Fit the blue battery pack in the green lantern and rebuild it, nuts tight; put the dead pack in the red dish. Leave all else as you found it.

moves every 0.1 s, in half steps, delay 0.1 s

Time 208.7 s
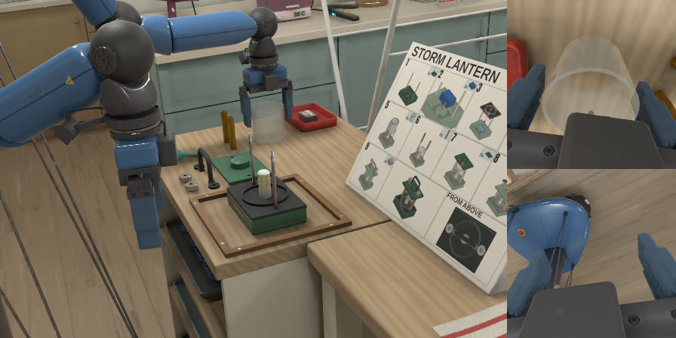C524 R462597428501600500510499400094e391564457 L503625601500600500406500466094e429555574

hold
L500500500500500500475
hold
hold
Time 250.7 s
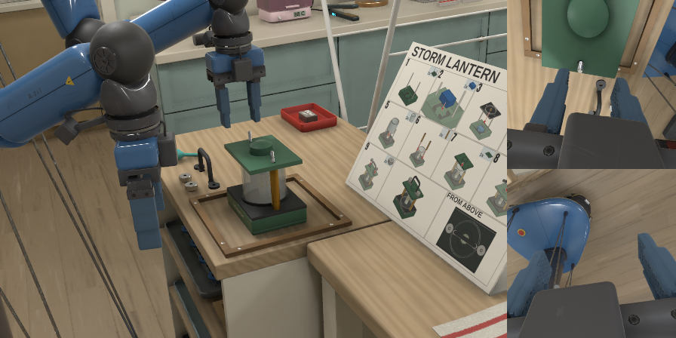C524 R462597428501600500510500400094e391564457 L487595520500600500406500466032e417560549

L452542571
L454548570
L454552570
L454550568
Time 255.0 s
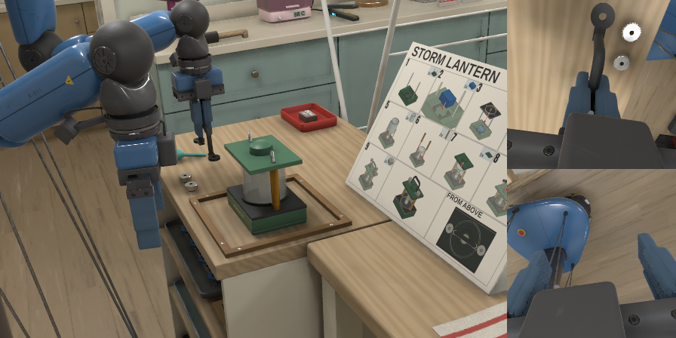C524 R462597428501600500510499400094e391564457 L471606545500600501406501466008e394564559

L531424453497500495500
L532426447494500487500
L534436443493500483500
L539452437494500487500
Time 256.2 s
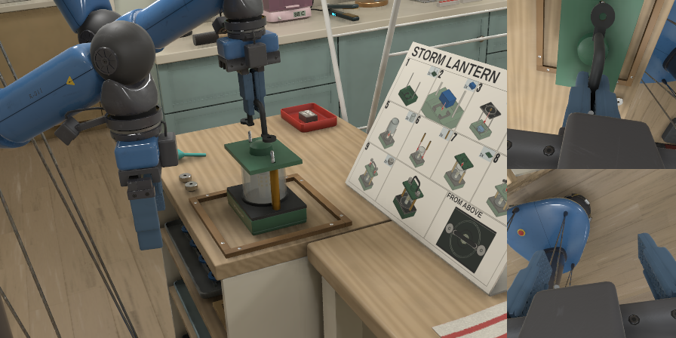C524 R462597428501600500510499400094e391564457 L498586504500600500406500465008e430553540

L503500498
hold
hold
hold
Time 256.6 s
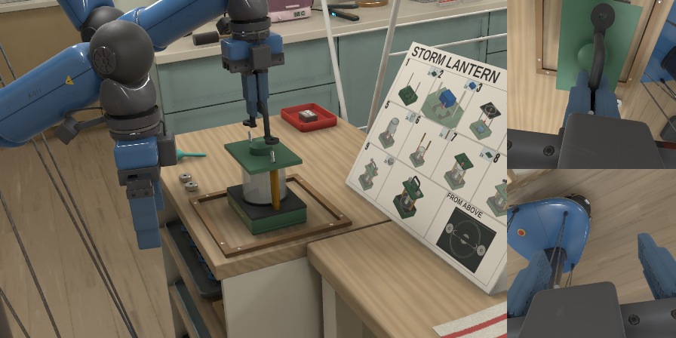C524 R462597429501600500510499400094e390564457 L498586504500600499406500465008e431553539

L500504500
L500506500
L498508501
L498508501
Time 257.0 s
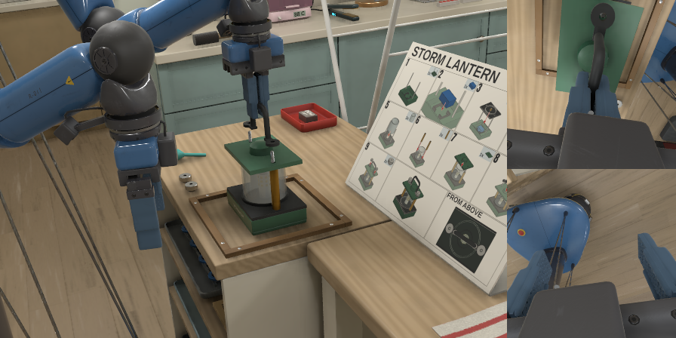C524 R462597428501600500510499400094e391564457 L498588504500600500406500465008e430553539

L498510501
L499510498501502502500
L499508498
L500508500
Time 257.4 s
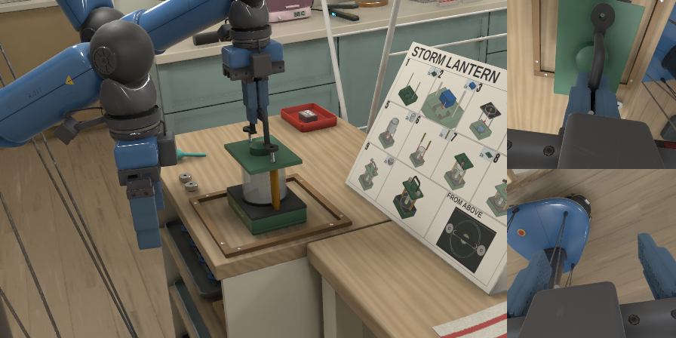C524 R462597428501600500510499400094e391564457 L498590504499600500406499466008e430553539

L500510500
L500508500
hold
hold
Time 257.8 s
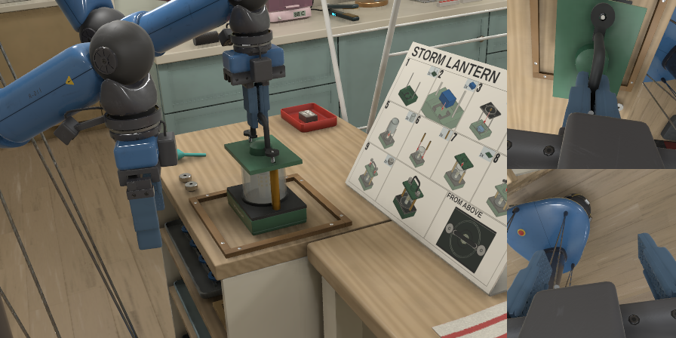C524 R462597428501600500510499400094e391564457 L498592504499600500406499466008e430553540

hold
L500510500
L500520500
L500518500
L500510500500500500519
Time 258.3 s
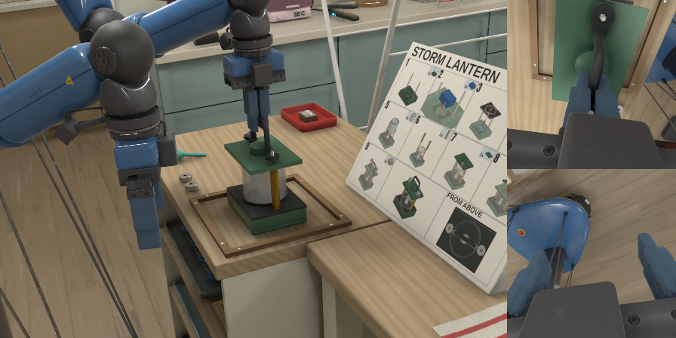C524 R462597428501600500510499400094e391564457 L498594504499600500406499466008e429553540

L500506500
hold
hold
hold
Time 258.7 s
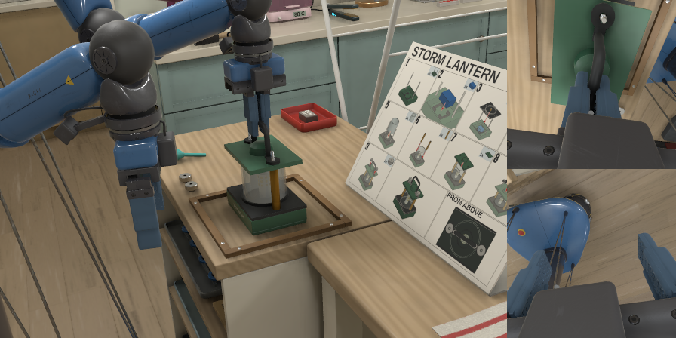C524 R462597428501600500510499400094e391564457 L498595504499600500406499466017e429553540

hold
hold
hold
L498490501
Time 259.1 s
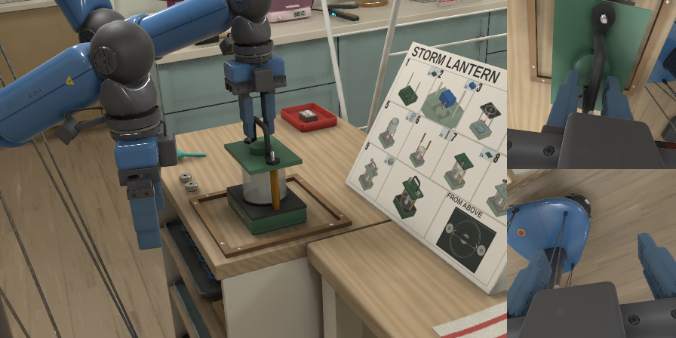C524 R462597428501600500510499400094e391564457 L498596504499600500406499466027e429553540

L498480501
L500466500
L497454502501500497500
L481452518494500487500
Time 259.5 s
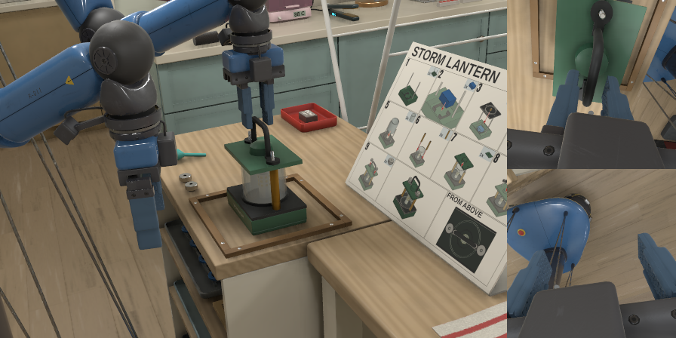C524 R462597428501600500510499400094e391564457 L498588504500600500406500466027e430553540

L460462537489500481509
L442486557493498486500
L432512563498498494500
L438542559503500505500
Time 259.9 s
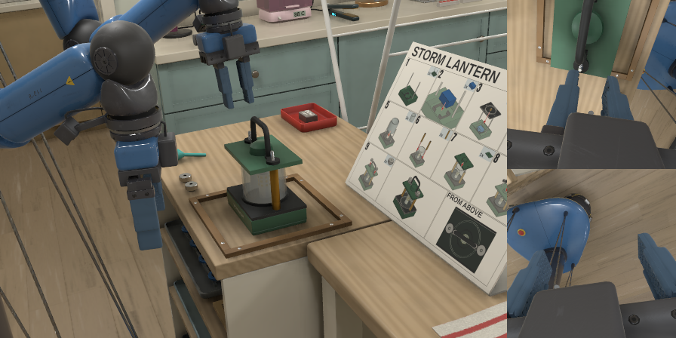C524 R462597428501600500510500400094e391564457 L486585515511599495407508465027e415560549

L447564550508500516500
L453574544508500516500
L454574543506500513500
L453574544
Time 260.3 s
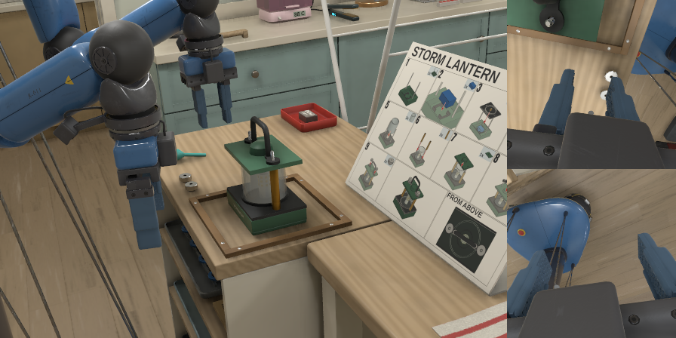C524 R462597428501600500510500400094e391564457 L476600526501600500406500466036e404563555

L449574547
L449572547
L454570546
L456568542
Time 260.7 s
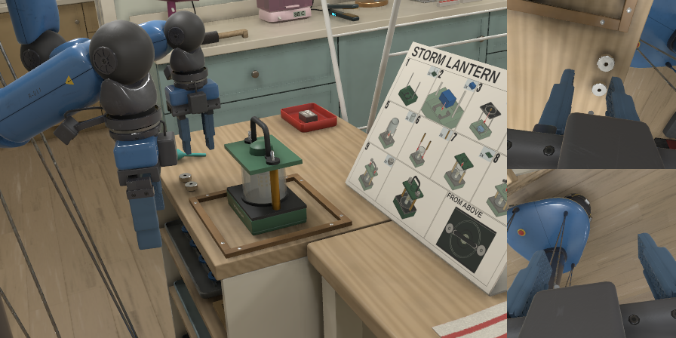C524 R462597429501600500510499400094e391564457 L465616536500600500406500465036e389564560

L460562537
L472546526
L482528517
L491512508
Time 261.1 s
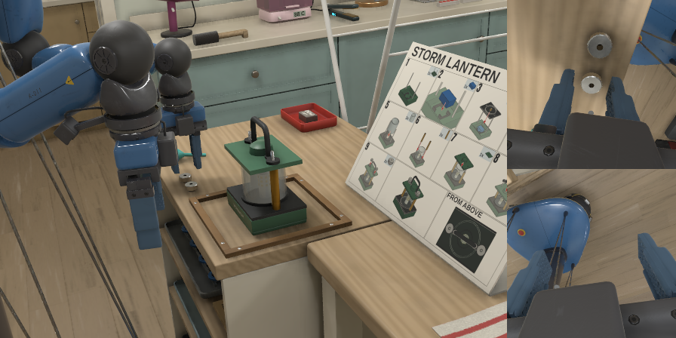C524 R462597428501600500510499400094e391564457 L458627542500600500406500465036e381564562

hold
hold
hold
L500510500
L499518498
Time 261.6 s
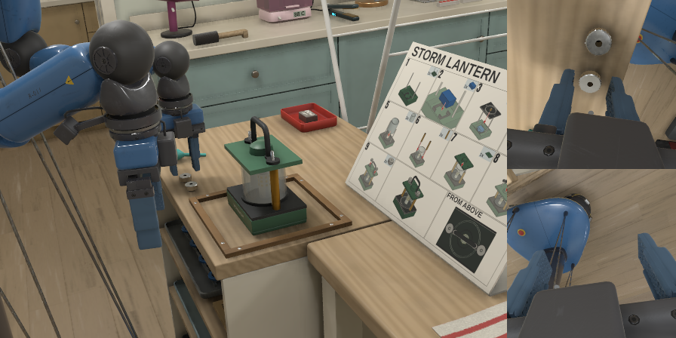C524 R462597428501600500510499400094e391564457 L458628542500600500406500465036e381564563

L499520498
L500520500
L500518500
L500514500
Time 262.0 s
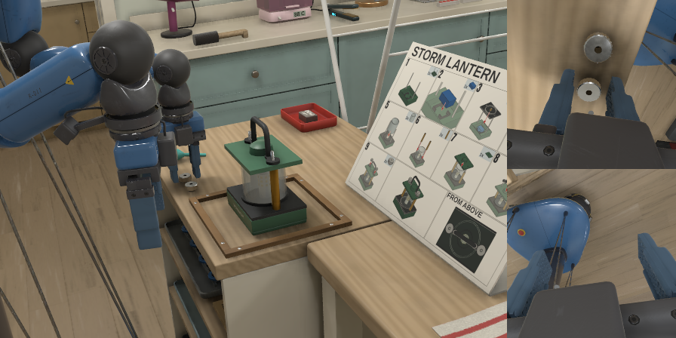C524 R462597428501600500510499400094e391564457 L458632542500600500406500465036e381564562

hold
hold
L500500500500502500478
hold
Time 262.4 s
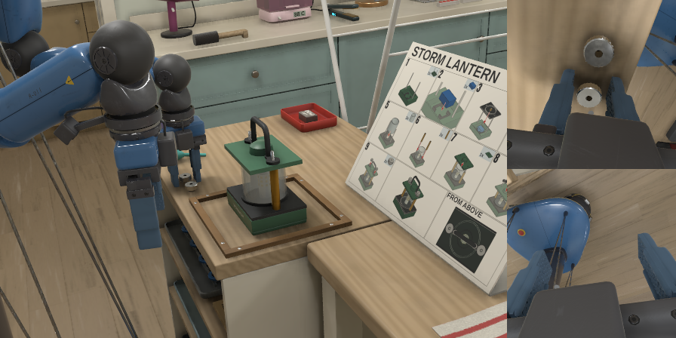C524 R462597428501600500510499400094e391564457 L458634542500600500406500466036e381564562

L500500500500500500500
hold
hold
hold
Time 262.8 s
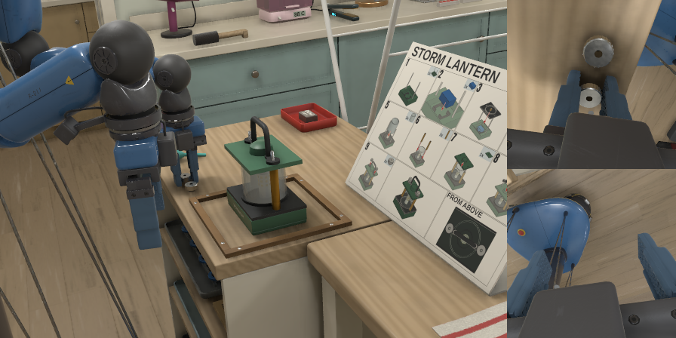C524 R462597428501600500510499400094e391564457 L458634542500600500406500466024e381564562

hold
hold
L500490500
L500478500
L500462500
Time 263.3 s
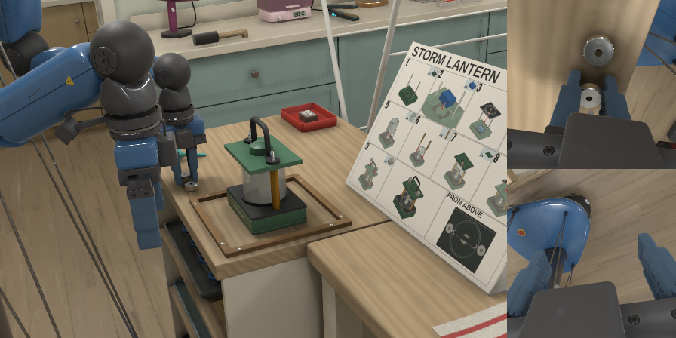C524 R462597428501600500510499400094e391564457 L458632542500600500406500466024e381564562

L500452500
L500458500
L500472500
L500486500
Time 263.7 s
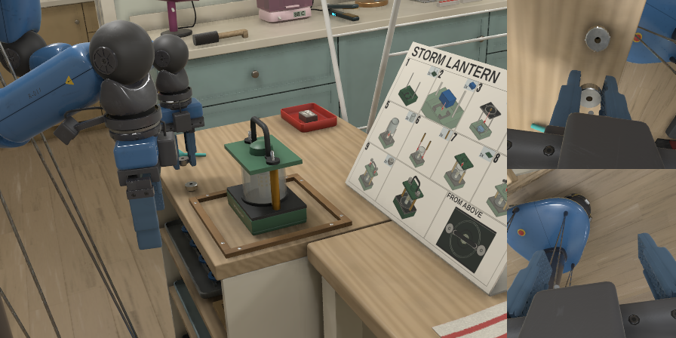C524 R462597428501600500510499400094e391564457 L458623542500600500406500466024e381564563

hold
hold
L512492497500498500500
L528480491500494500500
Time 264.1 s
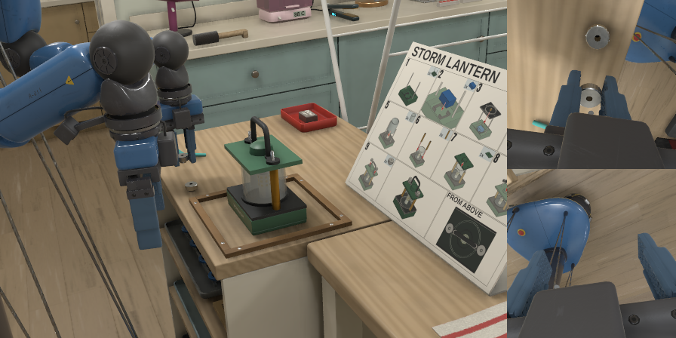C524 R462597428501600500510499400094e391564457 L459622542500600500406500465024e382564562

L551466482500490500500
L571452476500486500500
L582444471500484500500
L585442469500484500500
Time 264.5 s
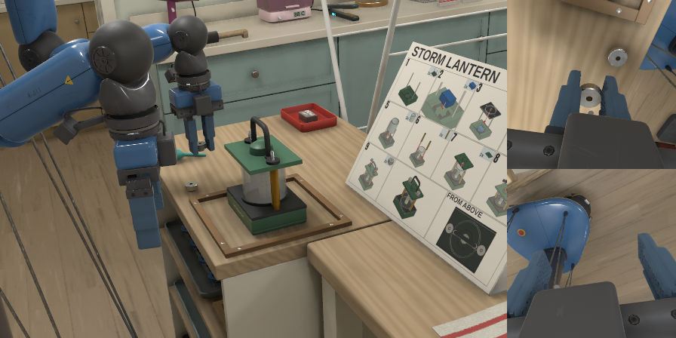C524 R462597428501600500510499400094e390564457 L471614538500600500409500458024e392564560

L585440464500482500500
L582440461500480500500
L583440458500478500500
L583446455500476500500
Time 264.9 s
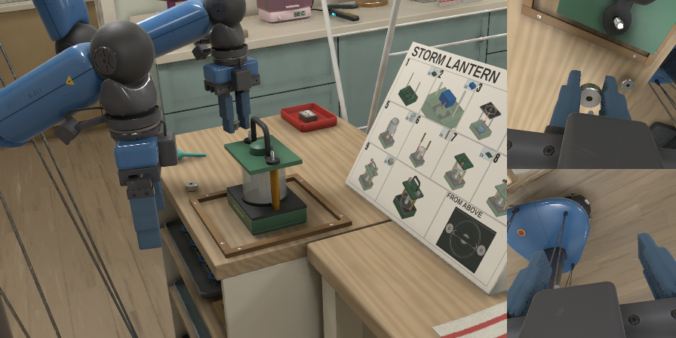C524 R462597428501600499510499400094e390564457 L492599529500600500418500443024e418560551

L582464447499474498500
L580482436499470498500
L567492428500466500500
L551496422499464498500
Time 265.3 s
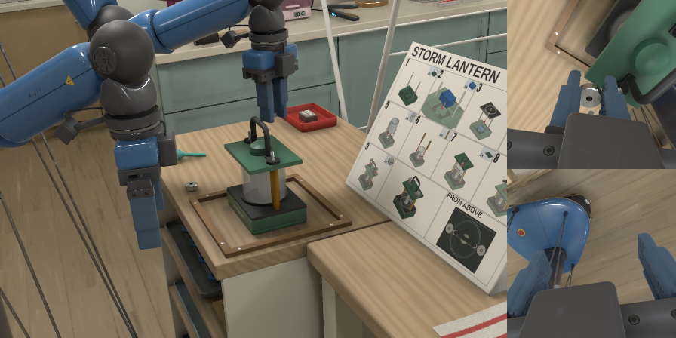C524 R462597428501600499510499400094e390564457 L509594515499600501433500426024e436550543

L529500418499464498500
L507500415499464498500
L488500419499466498500
L479502427499470498500
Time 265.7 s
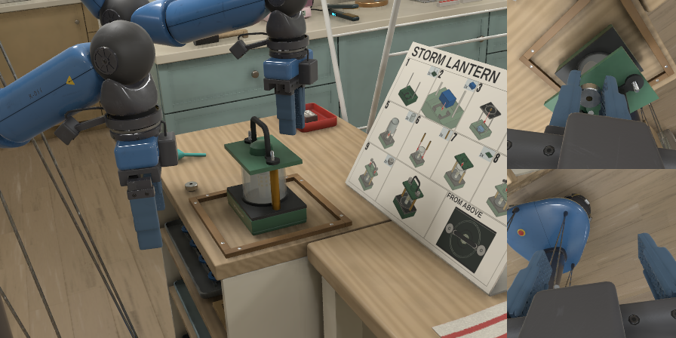C524 R462597428501600500510499400094e390564457 L512594497500600500456500410024e442544533

L479504444500478500500
L482504464500486500500
L489502483498492501500
hold
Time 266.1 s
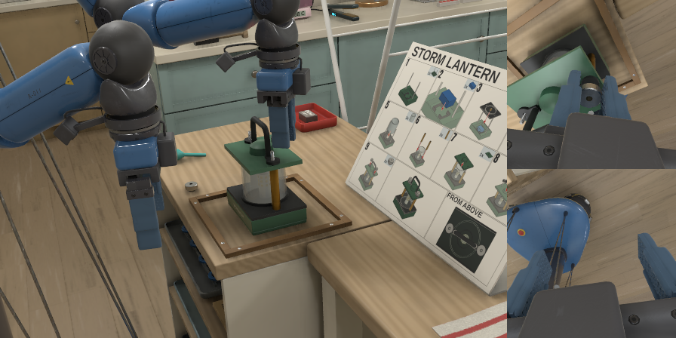C524 R462597428501600500510499400094e390564457 L508595488500600500467500405024e441543529

hold
hold
L497502502
L494504502
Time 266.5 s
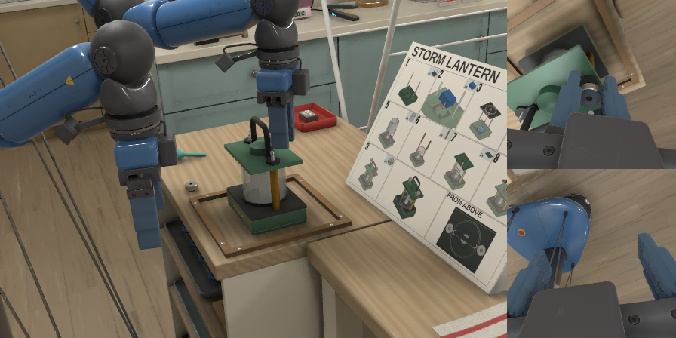C524 R462597428501600500510499400094e391564457 L508595488499600500467500405024e440543530

L492504503
L492504503
L491504504
L491504504
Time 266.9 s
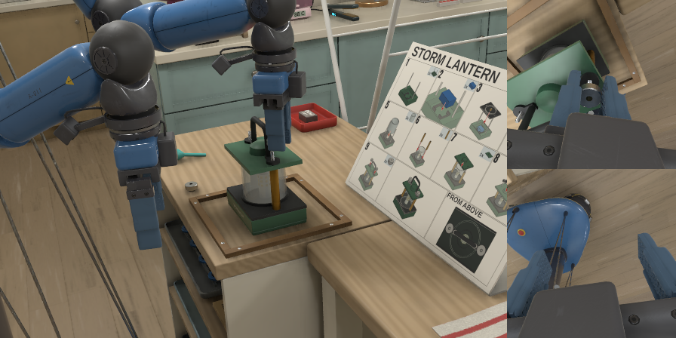C524 R462597428501600500510499400094e391564457 L506596489499600500467500405024e439545530

L494508502
L500508500
L500510500
L500510500
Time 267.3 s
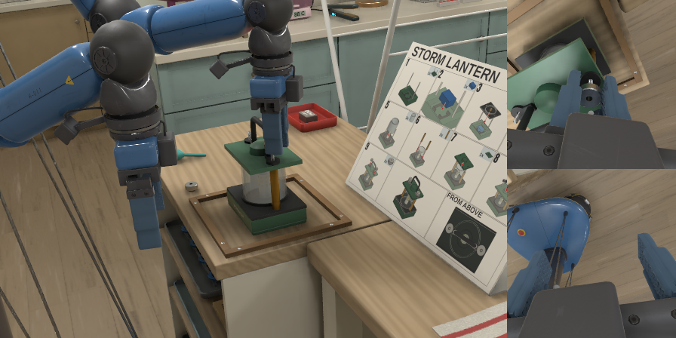C524 R462597428501600500510499400094e391564457 L506598489499600500467500405024e438545531

L500498500
hold
hold
hold
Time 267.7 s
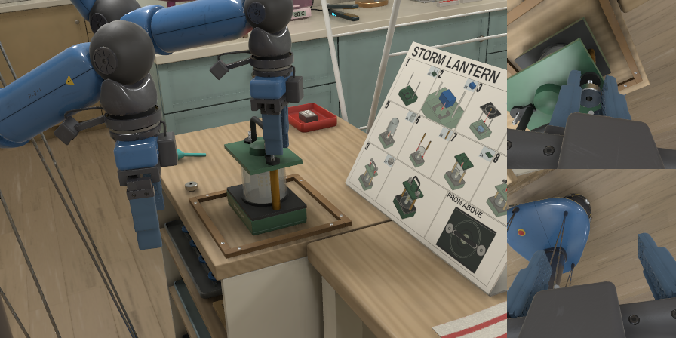C524 R462597428501600500510499400094e391564457 L506598489499600500467500405024e438545531

hold
hold
L500498500
L500494500
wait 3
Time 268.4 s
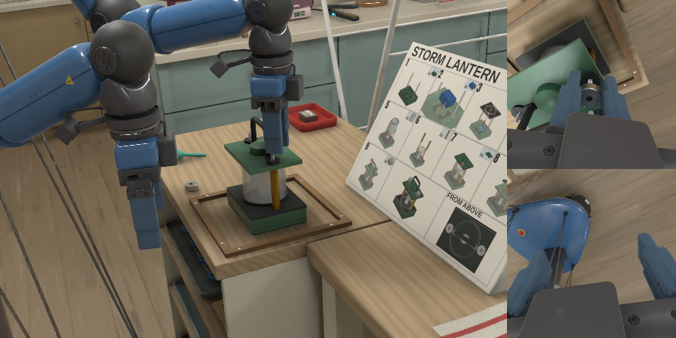C524 R462597428501600500510499400094e391564457 L506597489499600500467500405024e438545531

hold
L498500501501500497500
L498502501
L497504499
L499506498
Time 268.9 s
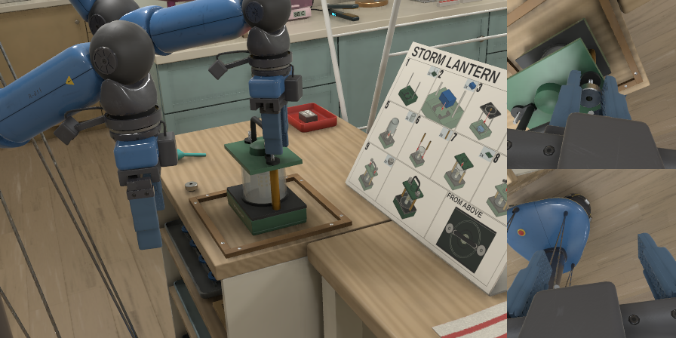C524 R462597428501600500510499400094e391564457 L505598489500600500467500405024e438546531

L500508500
L500508500
L500508500
L500508500
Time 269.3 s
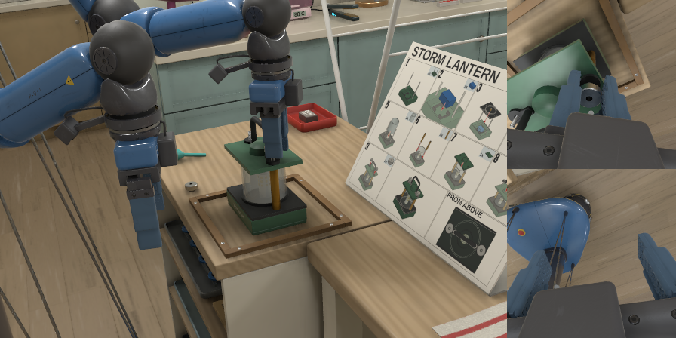C524 R462597428501600500510499400094e391564457 L506600489500600500467500405024e437546531

L500506500
L500504500
hold
hold
L498500497500548500500
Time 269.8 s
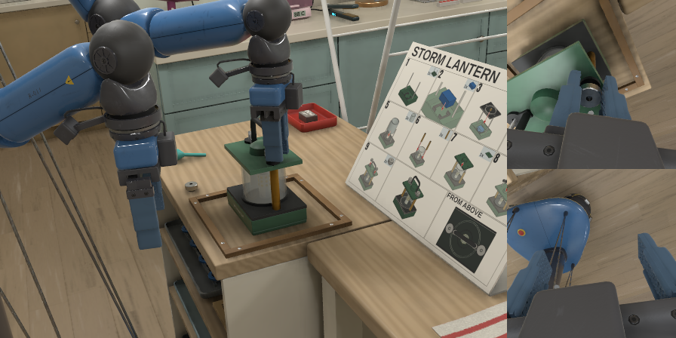C524 R462597428501600500510499400094e391564457 L506601489500600500467500405024e438546531

L497500495500598500500
L494500495500614500500
L492500496500616500500
L492500498501616502500
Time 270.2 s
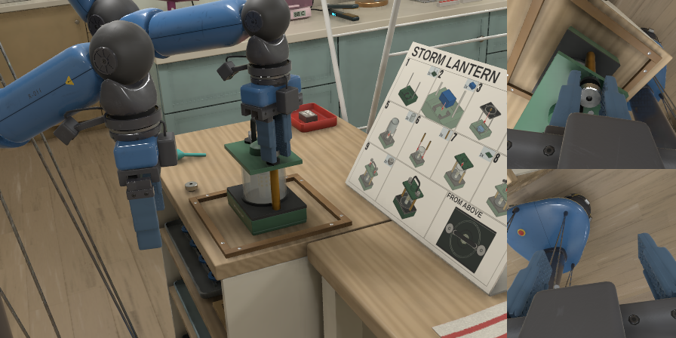C524 R462597428501600500510499400094e390564457 L505601488500600500414500449024e437546531

L493500500501616502500
L491500501500616500500
L492500503500608500511
L495500503500566500500
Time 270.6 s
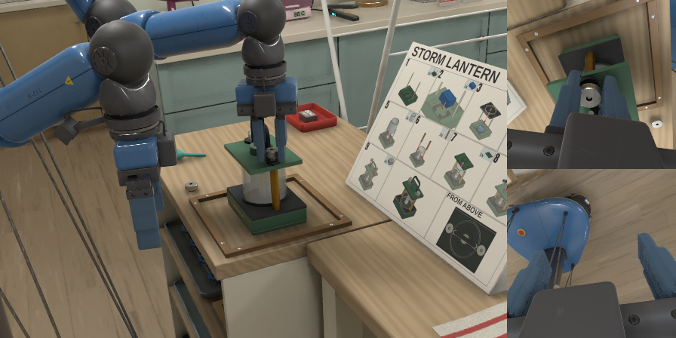C524 R462597428501600500510499400094e390564457 L503601487500600500406500534024e436547531

L499500503500514500500
L504500499500454500500
L507500500500406500500
L509500499500388500500
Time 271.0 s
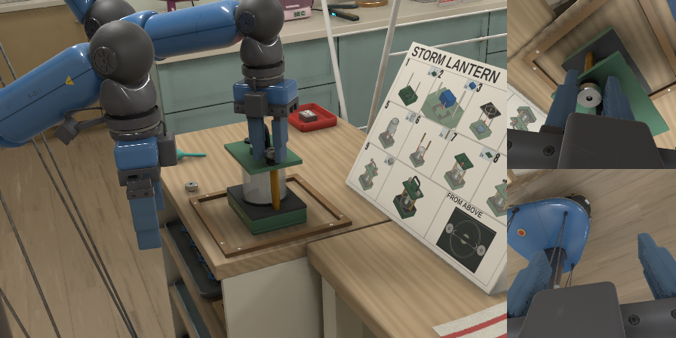C524 R462597428501600500510499400094e391564457 L503601487500600500404500527035e436547531

L509500499500384500500
L508500502500384500500
L506500505500384500500
L505500507500384500500
